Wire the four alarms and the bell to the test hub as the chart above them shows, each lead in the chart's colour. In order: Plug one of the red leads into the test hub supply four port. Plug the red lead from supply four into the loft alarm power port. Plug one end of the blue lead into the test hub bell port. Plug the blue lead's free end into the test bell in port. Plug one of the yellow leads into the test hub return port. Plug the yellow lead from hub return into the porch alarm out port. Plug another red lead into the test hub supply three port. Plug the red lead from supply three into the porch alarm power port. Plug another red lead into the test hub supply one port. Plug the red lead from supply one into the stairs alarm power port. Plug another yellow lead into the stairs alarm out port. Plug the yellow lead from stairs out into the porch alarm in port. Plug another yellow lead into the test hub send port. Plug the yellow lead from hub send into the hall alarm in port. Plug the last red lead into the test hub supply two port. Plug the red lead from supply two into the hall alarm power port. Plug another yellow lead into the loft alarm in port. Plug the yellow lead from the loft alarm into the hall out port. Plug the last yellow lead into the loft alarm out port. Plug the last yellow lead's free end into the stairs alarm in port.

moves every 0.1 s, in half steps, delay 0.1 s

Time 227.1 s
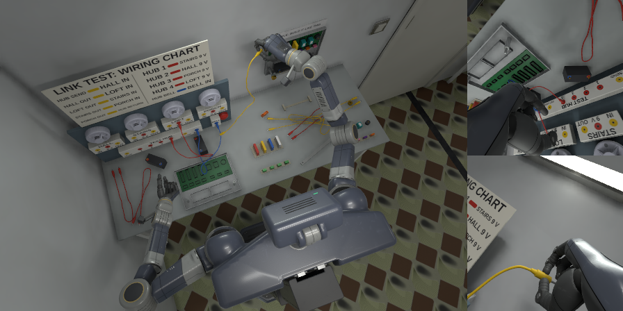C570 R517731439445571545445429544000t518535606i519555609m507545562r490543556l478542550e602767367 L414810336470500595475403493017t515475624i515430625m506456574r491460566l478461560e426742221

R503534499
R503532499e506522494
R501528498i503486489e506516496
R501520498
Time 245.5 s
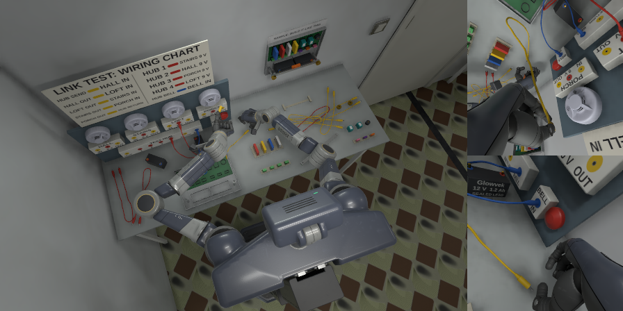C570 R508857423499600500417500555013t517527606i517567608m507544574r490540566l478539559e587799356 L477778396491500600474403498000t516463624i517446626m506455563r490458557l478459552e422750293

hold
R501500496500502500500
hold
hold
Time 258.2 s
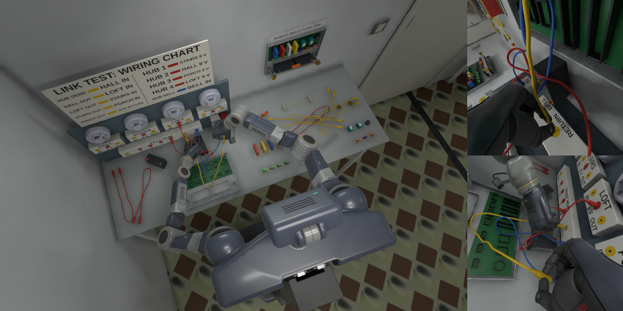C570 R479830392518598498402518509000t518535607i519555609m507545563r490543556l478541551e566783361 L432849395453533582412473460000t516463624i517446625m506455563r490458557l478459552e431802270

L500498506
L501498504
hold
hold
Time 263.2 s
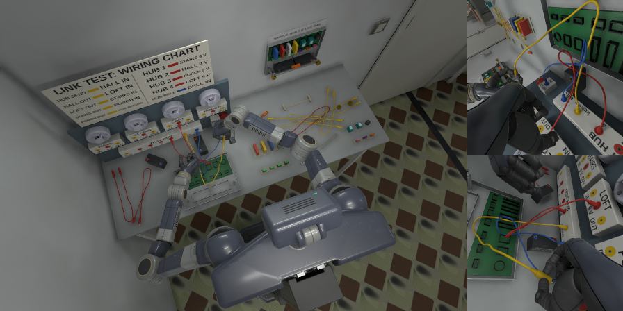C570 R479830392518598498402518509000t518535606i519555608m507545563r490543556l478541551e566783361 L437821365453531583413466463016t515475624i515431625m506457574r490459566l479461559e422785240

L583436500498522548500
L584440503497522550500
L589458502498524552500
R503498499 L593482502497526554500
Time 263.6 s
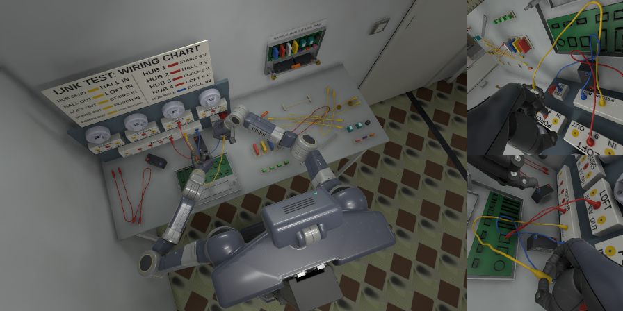C570 R479830392518598498402518509000t518535606i519555608m507545563r490543556l478541551e566783361 L456806365460515590428434479016t515475624i515431625m506457574r490459566l479461559e420785252

R504496512500498500500 L595508502497526556500
R505494527498494499500 L597526503497526556500e512514602
R507492545496490501500 L590528503498522546500
R509492557496488501500 L582524504498516535500
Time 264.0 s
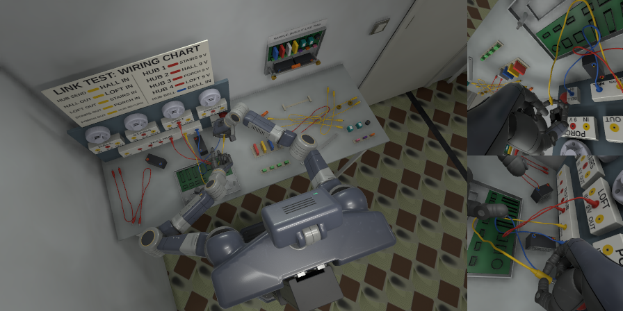C570 R480829397518598497402518505000t518535606i519555608m507545563r490543556l478541551e562779361 L477808366475503597459409493016t515475624i515431625m506457574r490459566l479461559e422787273

R516490550496486501500 L581520506499512525500
R528486527494482500500 L592516510499508515500
R541486504494480500500 L595512513499504508500
R549488477496482501500 L587506512
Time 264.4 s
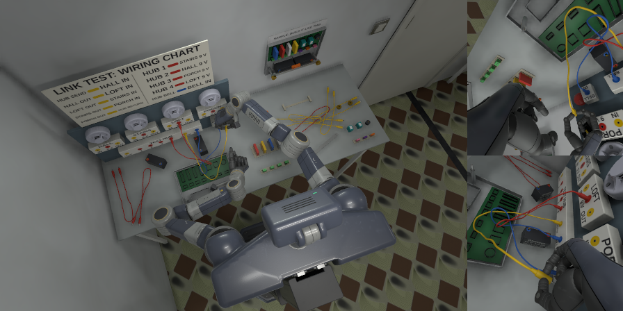C570 R483828406518598495402518495000t518535606i519555608m507545563r490543556l478541551e555772360 L494812368482500598473404496016t515475624i515431625m506457574r490459566l479461559e430791289

R552490457496486501500 L575502510
R545492457496490501500 L559502507
R531494467496492501500 L541500504
R516496478496496499500t500512495 L521500501
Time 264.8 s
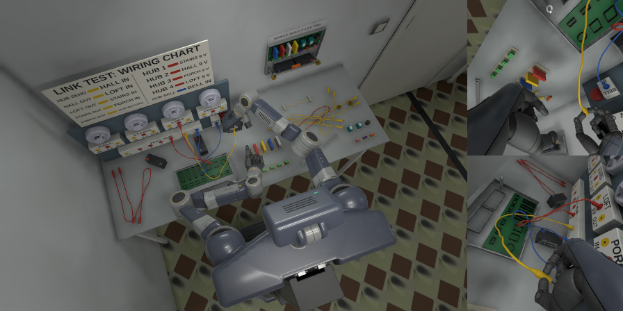C570 R493825399518598494403517483000t518535606i519555608m507545563r490543556l478541551e568779363 L510813371483500599475403496016t515475624i515431625m506457574r490459566l479461559e443795303

L507500498
hold
hold
hold
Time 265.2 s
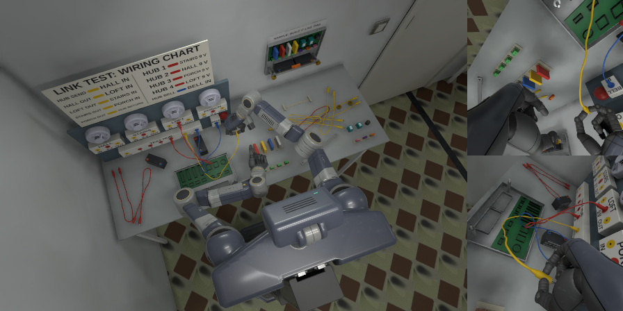C570 R495825397519598493403517481000t518535607i519555608m507545563r490543556l478541551e570781363 L513813371483500599475403496016t515475624i515431625m506457574r490459566l479461559e445795305

hold
hold
R499498496 L499500497
hold
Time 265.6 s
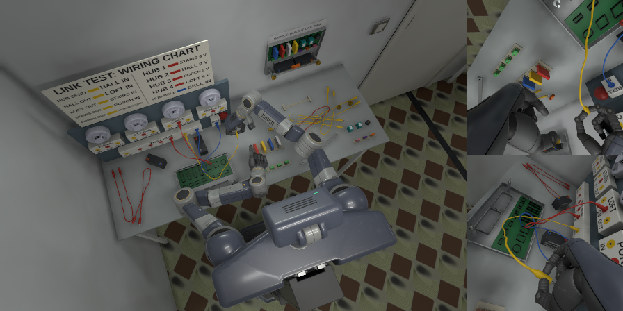C570 R494825397519598493403517481000t518535607i519555608m507545563r490543556l478541551e570781363 L513813371483500599475403496016t515475624i515431625m506457574r490459566l479461559e445795305

hold
hold
L495504507
L487512519502500501500
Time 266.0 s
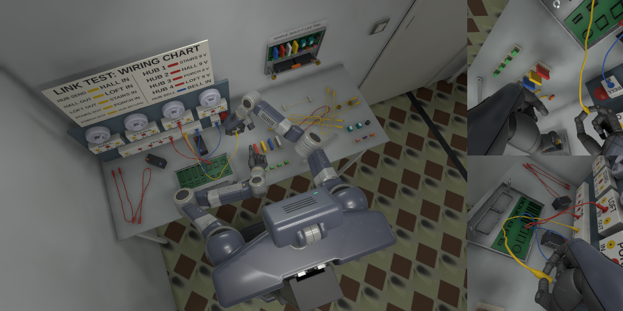C570 R494825397519598493403517481000t518535607i519555608m507545563r490543556l478541551e570781363 L513813371483500599475403496016t515475624i515431625m506457574r490459566l479461559e445795305

L478524532506500500500
R501500498 L470532542506502500500
L463532544506502500500
L460526539
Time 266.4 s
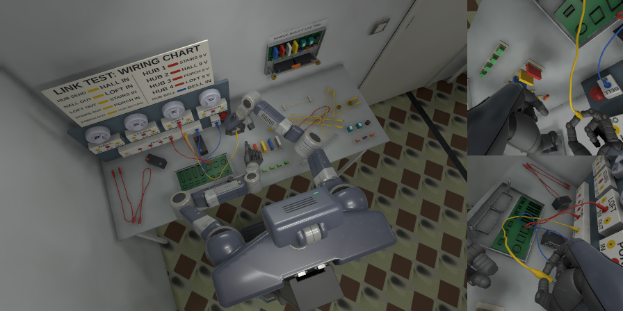C570 R494825397519598493403517481000t518535607i519555608m507545563r490543556l478541551e570781363 L506820381483496599475404492016t515475624i515431625m506457574r490459566l479461559e441795301

L460518528502500501500
L462510518
L470506517
L481502519
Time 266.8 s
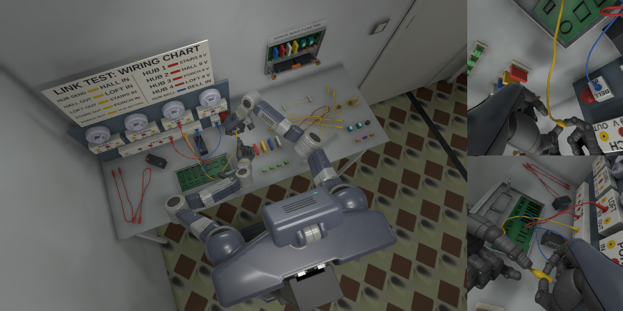C570 R494825397519598493403517481000t518535607i519555608m507545563r490543556l478541551e570781363 L497823386483495598475404491016t515475624i515431625m506457574r490459566l479461559e437794297

L492498516
L498498510
hold
hold
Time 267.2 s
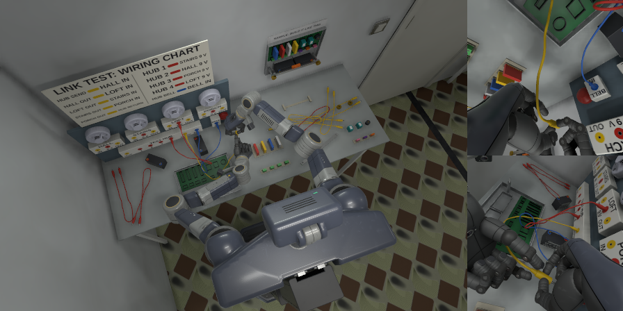C570 R494825397519598493403517481000t518535607i519555608m507545563r490543556l478541551e570781363 L496823389483495598475404491016t515475624i515431625m506457574r490459566l479461559e437793298

L501498498
hold
Lt500496500i500504500
L503500499t500495500i500505500
Li500505500
Lt500496500i500505500
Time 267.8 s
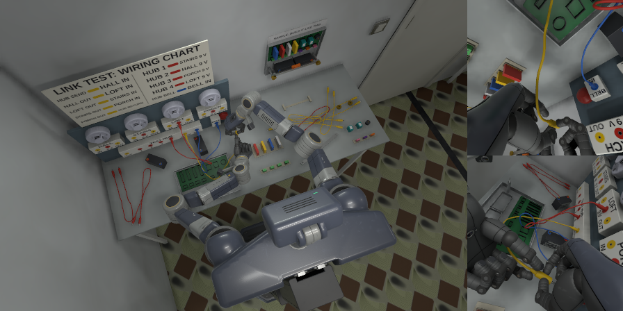C570 R494825397519598493403517481000t518535607i519555608m507545563r490543556l478541551e570781363 L496823389483495598475404491011t515471624i515435625m506457574r490459566l479461559e437793298

Lt500496500i500505500
Lt500496500i501505500
Lt500496500i501506500
Lt500496500i501505500
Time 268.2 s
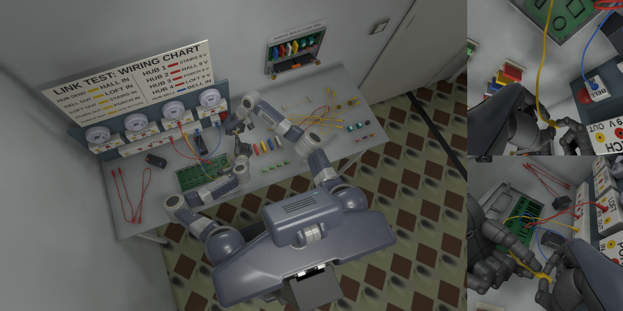C570 R494825397519598493403517481000t518535607i519555608m507545563r490543556l478541551e570781363 L496823389483495598475404491004t515467624i516440626m506457574r490459566l479461559e437793298

Lt500496500i500505500
Lt500496500i500501500
Lt500495500
Lt500498500i500502499
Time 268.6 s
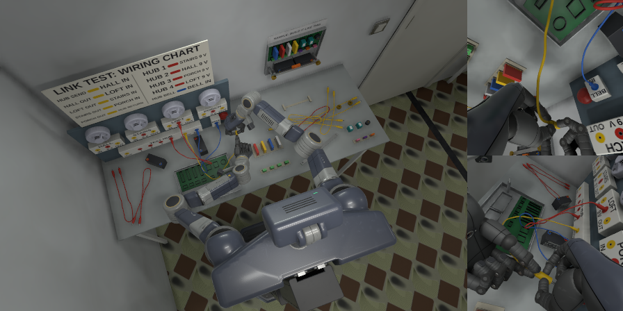C570 R494825397519598493403517481000t518535607i519555608m507545563r490543556l478541551e570781363 L496823389483495598475404491000t515462625i516443626m506456574r490459566l479461559e437793298

Lt500497499i501508498m500500499r500500499
Lt501492497i502512497m501500497r500500497l500500497
hold
Lm500500497r500500497
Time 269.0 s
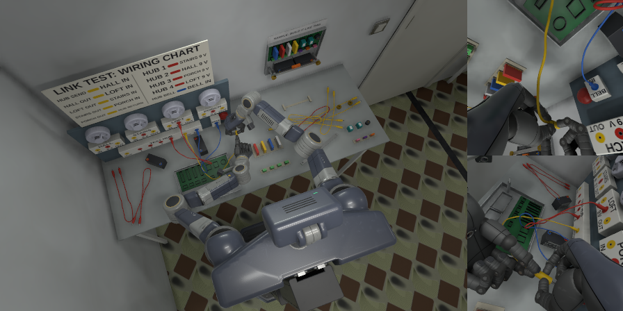C570 R494825397519598493403517481000t518535607i519555608m507545563r490543556l478541551e570781363 L496823389483495599475404491000t515462625i516445626m506456572r490460564l479461558e437793298

Li501511496m500500497r500500497l501499498
Lm500500497l501499498
Lm500500497r500500497l501499498
Lm500500497l500500498
Lm500500497r500499497l500500498
hold
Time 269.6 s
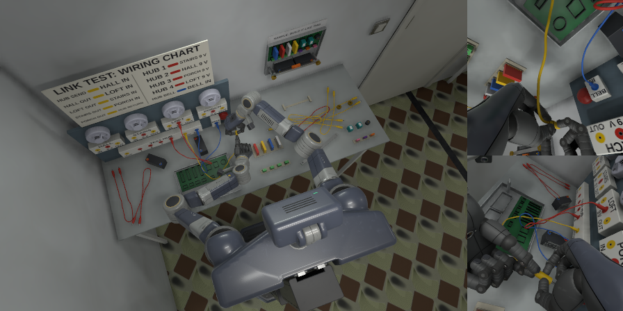C570 R494825397519598493403517481000t518535607i519555608m507545563r490543556l478541551e570781363 L496823389483495599475404491000t515462625i516445626m506456566r490459558l479460553e437793298

Lm500499497l500499498
hold
Lr499499499
Rt500509496i503489492
Rt500503499i501496498
Rt500499500i500501500
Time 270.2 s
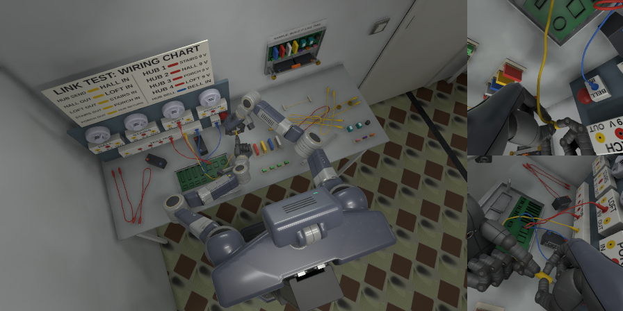C570 R494825397519598493403517481000t518534606i519555608m507545563r490543556l478541551e570781363 L496823389483495598475404491000t515462625i516445626m506455564r490458557l478459552e437793298

Rt500498500i500502500
Rt500496501i499503500
Rt500495501i499504500
Rt500491500i499512499m500499505r500498504l500499502
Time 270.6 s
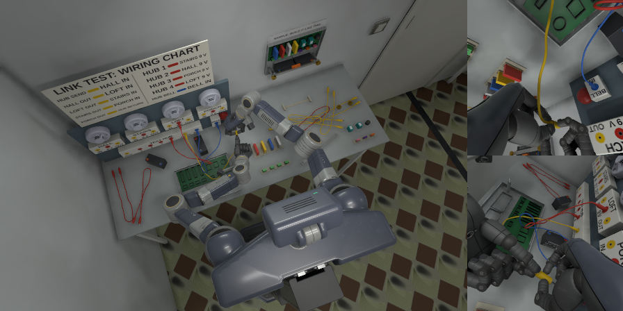C570 R494825397519598493403517481005t518531607i518558609m507545563r490543556l478541551e570781363 L496823389483495598475404491000t515462625i516446626m506455564r490458557l478459552e437793298

Rt499494499i499509499m500498507r500499504l500498505
Rt499499499m500499508r500498507l500499504
Rm499500506
Rt500502500m499500505r500500504l501500502
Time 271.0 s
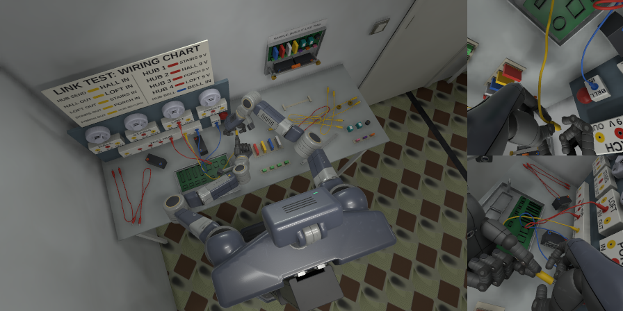C570 R494825397519598493403517481015t517526606i517567608m507543570r490541561l478540556e570781363 L496823389483495598475404491000t515462625i516446626m506455564r490458557l478459552e437793298

R501492503r500500502
R499486508r500500502l500500502
R498472516r500500502l500500502
R501462526500502500500r500500502 L500498500
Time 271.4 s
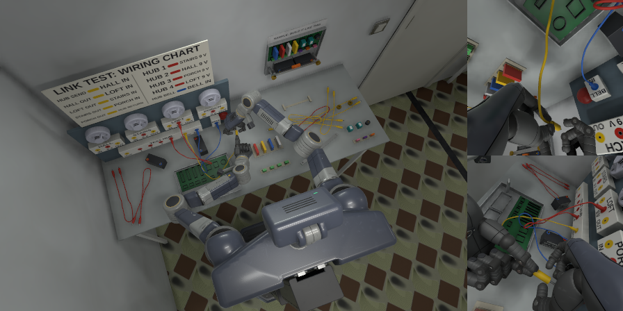C570 R494823398519598493403517481014t517527606i517568608m506543574r490541565l478540558e568778363 L496823389483495598475404491000t515462625i516446626m506455564r490458557l478459552e437793298

R513458534502512501500 L496486501498492499500
R530464541504524499500l500499501e523476513 L491472501496480499500
R558480546507538498500 L483460511494470498500
R575494551509552499500 L478458526492468497500
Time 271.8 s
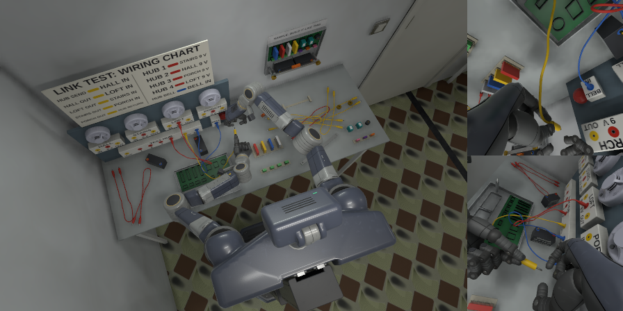C570 R498815407519598492402518494014t517527606i517568608m506543574r490541566l478539559e573774366 L494819390474497596475404491000t515462625i516446626m506455564r490458557l478459552e440792302

R580504548511556500500l501500500 L476474542494476498500
R574506544509552499500 L476494555
R554504532507540498500 L474504561500496500500
R532500518504526499500 L473506558
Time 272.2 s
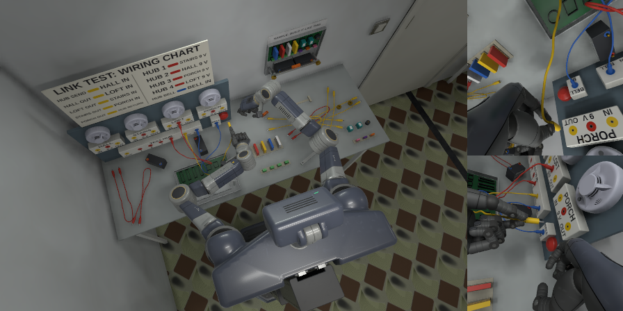C570 R513816417516598492406518530014t517527606i517568608m506543574r490541566l479539559e586779366 L489815399460501592476403491000t515462625i516446626m506455564r490458557l478459552e443789308

R513500505503512499500 L480506544
L486502527
R501498496 L496500511
L500500500
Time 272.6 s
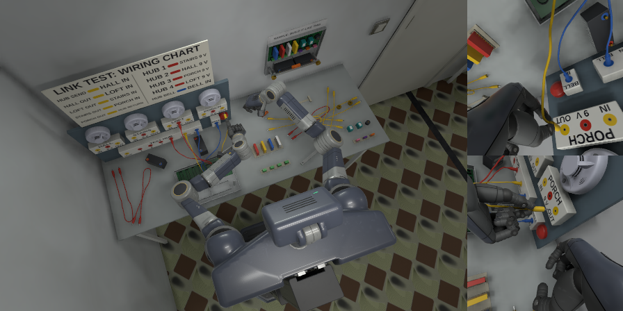C570 R517817420516598492411517542014t517527606i517568608m506543574r490541566l479539559e590780365 L484817410459501591476404490000t515462625i516446626m506455564r490458557l478459552e445787311

hold
hold
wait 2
R499498497
R499498497
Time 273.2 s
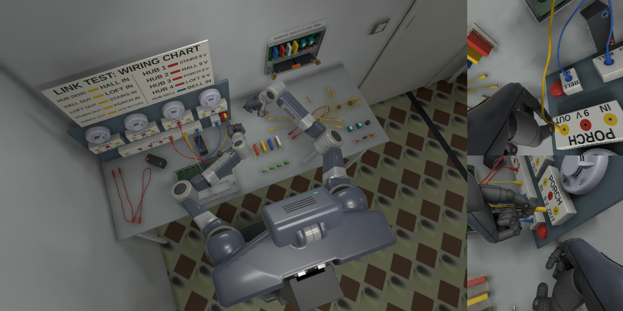C570 R517816420516598492411518541014t517527606i517568608m506543574r490541566l479539559e590780365 L484817410460501591476404490000t515462625i516446626m506455564r490458557l478459552e445787311

R499500497
hold
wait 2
L499498502498500499500
L499498508496498499500
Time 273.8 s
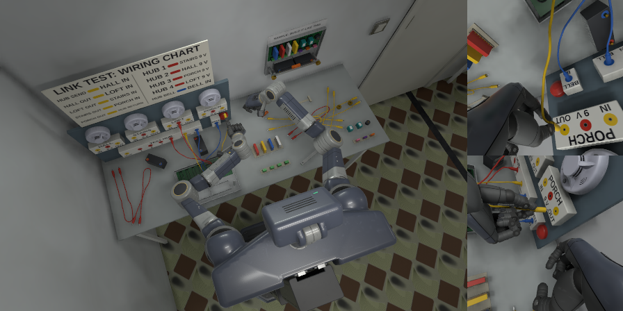C570 R517817420516598492411518542014t517527606i517568608m506543574r490541566l479539559e590780365 L484817410460502591475404491000t515462625i516446626m506455564r490458557l478459552e445787311

L497498514494494498500
L496498518492492497500
L496498516
L496498511498498499500
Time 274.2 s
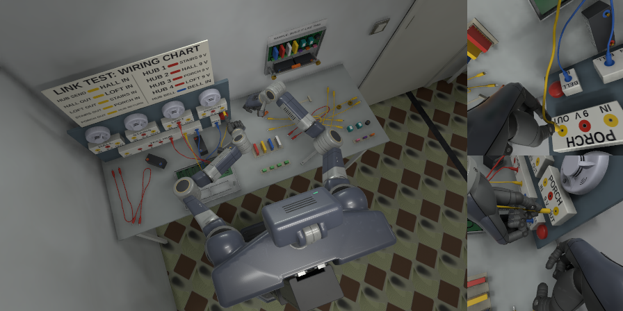C570 R517817420516598492411518542014t517527606i517568608m506543574r490541566l479539559e590780365 L483817414456506590474404494000t515462625i516446626m506455564r490458557l478459552e448785314

L495498509
L495498507
L498498506
L499498504
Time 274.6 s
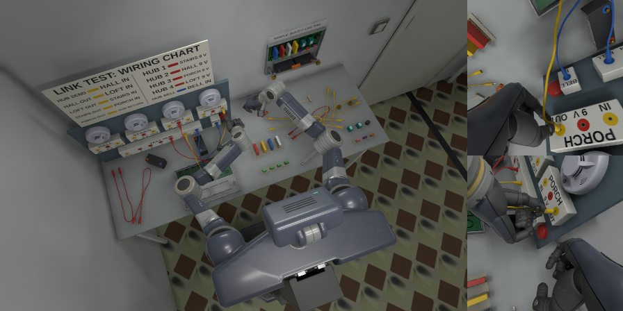C570 R517817420516598492411518542014t517527606i517568608m506543574r490541566l479539559e590780365 L482817416456507589474404494000t515462625i516446626m506455564r490458557l478459552e449785315

R501498498
hold
hold
L497498503
L495498507
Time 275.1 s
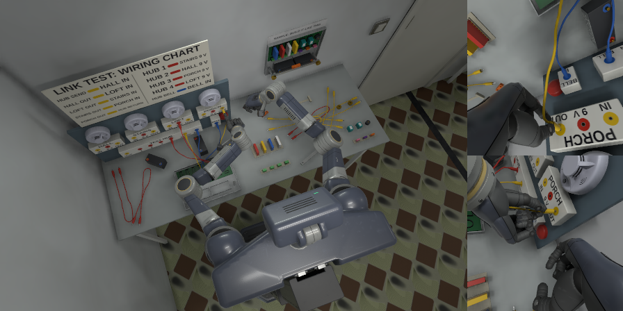C570 R517816420516598492411518541014t517527606i517568608m506543574r490541566l479539559e590780365 L482817416456507589474404494000t515462625i516446626m506455564r490458557l478459552e449785315

L492496510
L490496516
L489498517
L489496519
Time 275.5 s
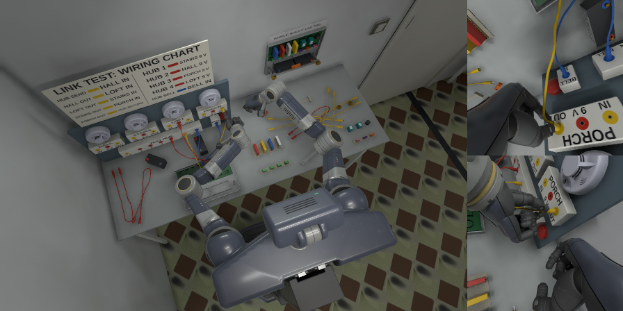C570 R517816419516598492411517542014t517527606i517568608m506543574r490541566l479539559e590780365 L482817418456507589474404495000t515462624i516446626m506455564r490458557l478459552e449784316

L486496521
L484498520
hold
hold
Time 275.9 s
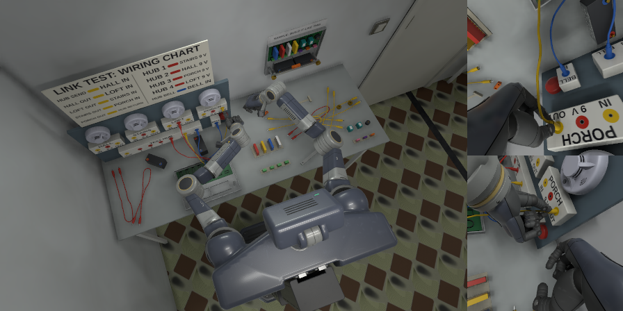C570 R517816419516598492411517542014t517527606i517568608m506543574r490541566l479539559e589780365 L481817419456507589474404495000t516462624i516446626m506455564r490458557l478459552e450784317

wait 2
L492498505
L497498497
L499498496
L500498494
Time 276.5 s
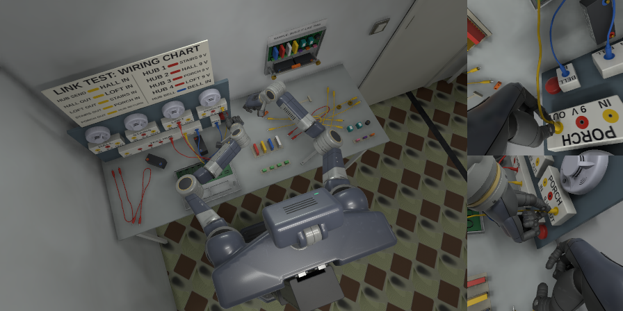C570 R517817420516598492411518542014t517527606i517568608m506543574r490541566l479539559e589780365 L481817419456507589474404494000t516463625i516446626m506455564r490458557l478459552e450784316

hold
hold
Lt500493498i501507498m500500501
Lt500495498i501506498m500501502r500500501l500500501
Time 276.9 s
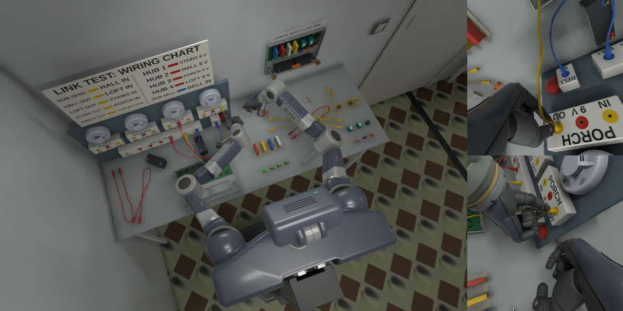C570 R517817420516598492411518542014t517527606i517568608m506543574r490541566l479539559e590780365 L481817419456507589474404494000t515463625i516445626m506456564r490458557l478459552e449784316

Lm500501503r500500502l500501502
Lr500500503
L499498496t500494499m500500502l501501502
hold
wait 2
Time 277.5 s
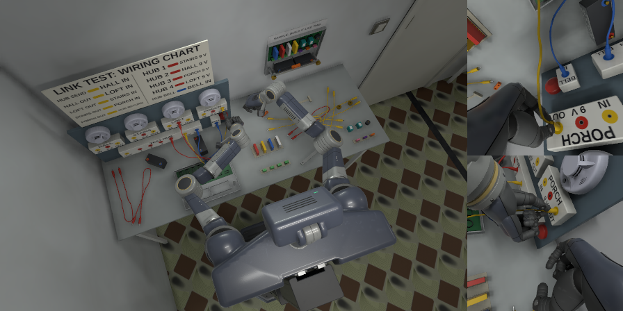C570 R517817420516598492411518542014t517527606i517568608m506543574r490541566l479539559e590780365 L481817419456507589474404494000t515463625i516445626m506456568r490458560l479460554e449784316

Lt500495498i501506498m500500501r500501500
Lt500499499i500502499m500500502r500501501l500500501
Lt500506500i499493500m500500505r500502503l500500503
Lt500511500i499487500m500500505r500502504l500500503
Lt500511500i499487500m500501504l500500503
Lm500500502r500500502
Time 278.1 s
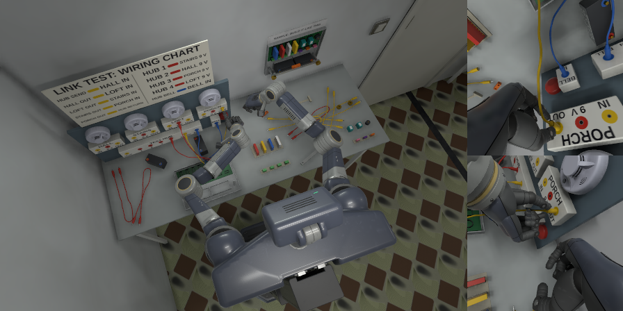C570 R517816420516598492411518541014t517527606i517568608m506543574r490541566l479539559e590780365 L481817418456507589474404494012t515472625i515435626m506456573r490461564l478460558e449784316

Li500497500r500500502
Lr500499501l500500501
Lr500499501
hold
L501498496l501501501
L503498491
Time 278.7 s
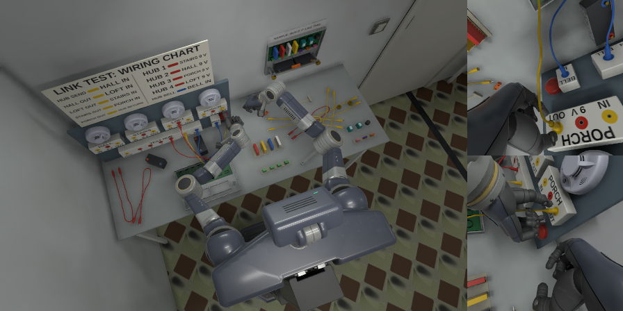C570 R517817420516598492411518542014t517527606i517568608m506543574r490541566l479539559e590780365 L481817418456507589474404494016t515475624i515431626m506456574r490460566l478460559e449784316

L511498483
L520494469
R500498494 L526490456
R506498483e511500500 L532486446
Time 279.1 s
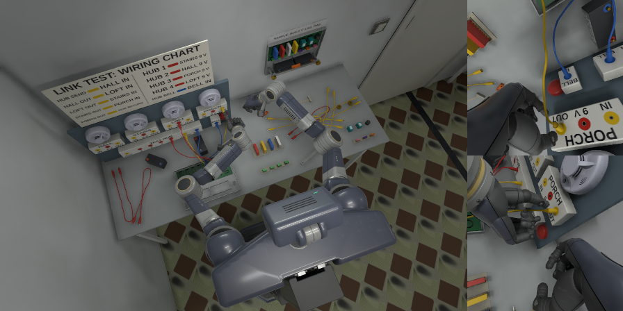C570 R517817420516598492411518541014t517527606i517568608m506543574r490541566l479539559e590780365 L484816414456507589474404494017t515475624i515432626m506456574r490460566l479461560e448786315

R512498468 L536482436
R520498444 L529480425502506501500e479502482
R528498421 L513482416502516501500
R532498412 L493486408504526501500
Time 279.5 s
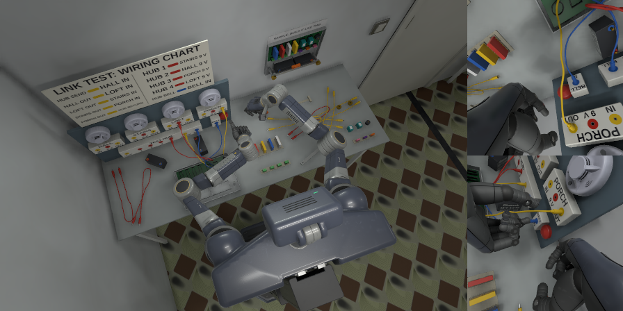C570 R521816411516598493411517542014t517527606i517568608m506543574r490541566l479539559e599785363 L491813399459506591474404495017t515475624i515432626m506456574r490460566l479461560e443787309

R529498415 L478492401506532502500
R521498435e534520482 L472494401506534502500
R513498458e520508490 L473496410506532502500
R507500479e508504496 L481498434504524501500
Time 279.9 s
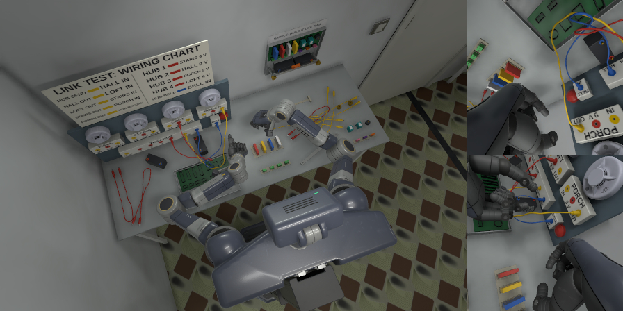C570 R526816396515599493411517542014t517527606i517568608m506543574r490541566l479539559e606790359 L488811381479503598474403497017t515475624i515432626m506456574r490460566l479461560e430788293

L490498458502516501500
R502500501 L496498482502508501500
L500500494
hold
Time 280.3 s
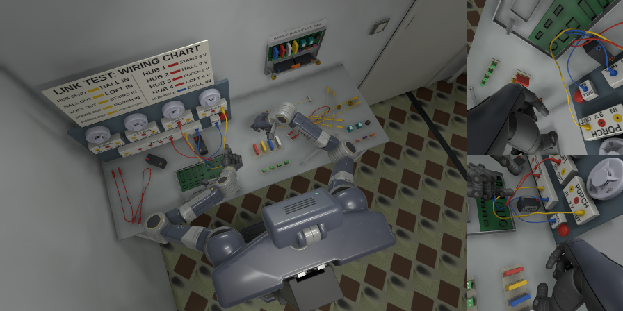C570 R526816394516598492411518542014t517527606i517568608m506543574r490541566l479539559e607790358 L486810371492500600474403498017t515475624i515432626m506456574r490460566l479461560e423786278

hold
hold
L501498498t500504501i499495501
Lt500515502i499482502
Lt500527501i499471500
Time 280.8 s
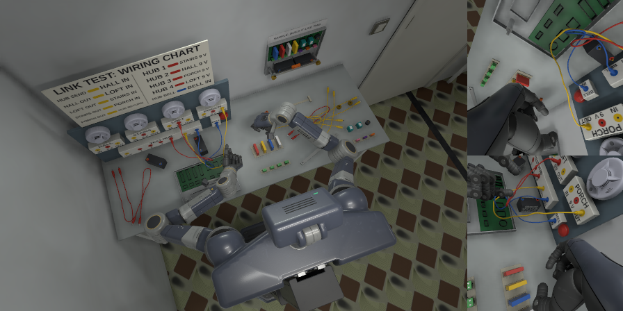C570 R526816394516598492411518542014t517527606i517568608m506543574r490541566l479539559e607790358 L486810371492500600474403498025t515480626i515425627m506456574r490460566l479461560e423786278

Lt500531498i500470497
Lt500523496i501481496
hold
hold
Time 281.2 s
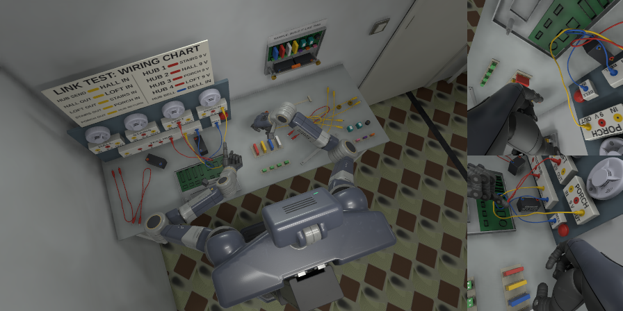C570 R527816394516598492411518542014t517527606i517568608m506543574r490541566l479539559e607790358 L486810371492500600474403498069t515511623i515397625m506456574r490460566l479461560e423786278

Li500497499
hold
hold
hold
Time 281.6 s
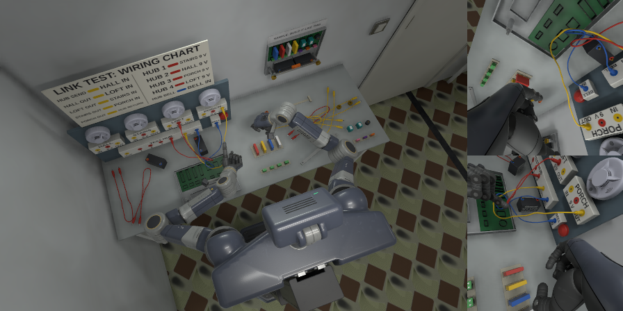C570 R526816394516598492411518542014t517527606i517568608m506543574r490541566l479539559e607790358 L486810371492500600474403498072t515512623i515394624m506456574r490460566l479461560e423786278

Rt500499502i499502503
Rt501491511i498511513
Rt501478517i497525517
Rt500468514i499532511
Rt499471506i501522503
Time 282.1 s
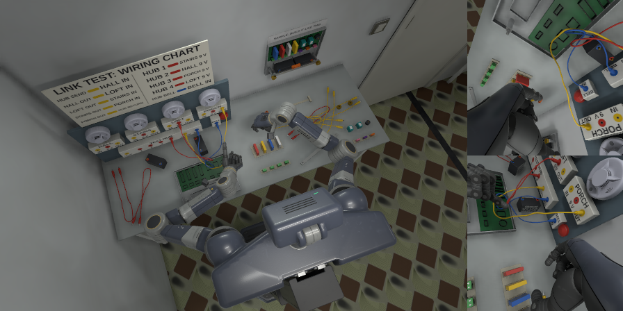C570 R526816394516598492411518542047t518506623i514593625m506543574r490541566l479539559e607790358 L486810371492500600474403498072t515512623i515394624m506456574r490460566l479461560e423786278

Rt498483500i501513498
Rt498492499
hold
Ri500501500
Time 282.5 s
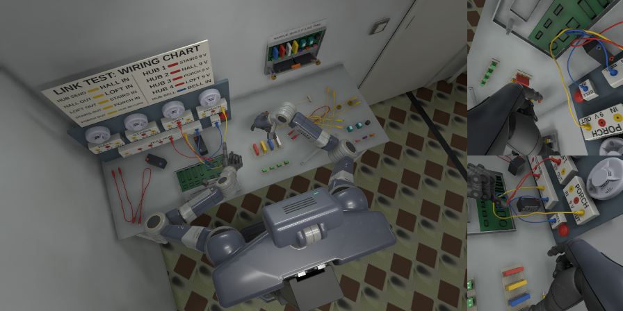C570 R526816394516598492411518542072t516488623i515606623m506543574r490541566l479539559e607790358 L486810371492500600474403498072t515512623i515394624m506456574r490460566l479461560e423786278

hold
hold
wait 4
L501498498493494495500t501488502i500506502
L502498501486488491500t501484501i500512502
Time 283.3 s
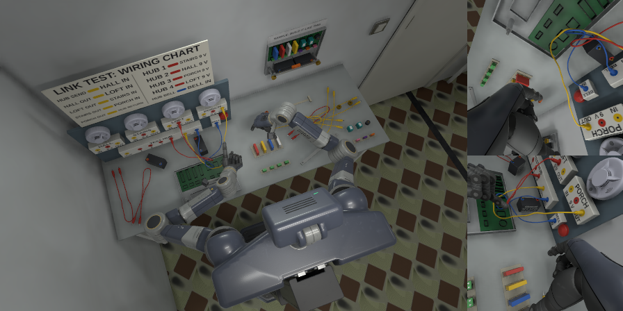C570 R526816394516598492411518542072t515488623i515606623m506543574r490541566l479539559e607790358 L486810371490502599473404500070t515510623i515395624m506456574r490460566l479461560e423786279

L502500505479480482500t500484497i500512501
L503500510469470474500t500488491i500511497
L503500510461466471500t501488484i500510491
L505500510460464469500t501491486i501513482
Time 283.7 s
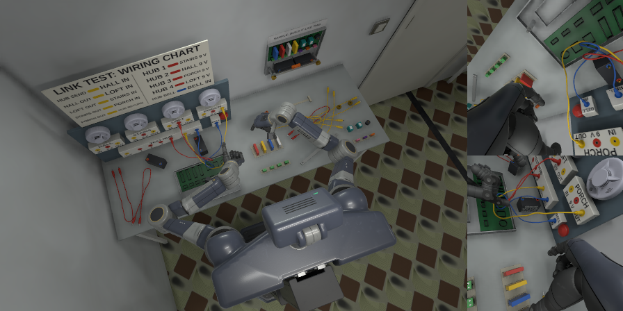C570 R526816394516598492411518542072t515488623i515606623m506543574r490541566l479539559e607790358 L485812372473527592455412513040t516490616i515413622m506456574r490460566l479461560e427785290

L505498510460464469500t501488490i501511485
L502498511460464469500t500489496i501510491e525486549
L500500511460464469500t501489499i501510498
L500500513458464468500i501507500
